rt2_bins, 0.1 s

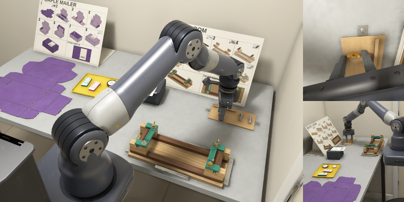R 587 -296 23, -1 0 -100, 97 24 -1, 39. Base. Camera -317 -341 789, 72 28 -64, 38 -92 2

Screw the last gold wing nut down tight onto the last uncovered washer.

0 128 128 128 128 128 128 252 128 128 128
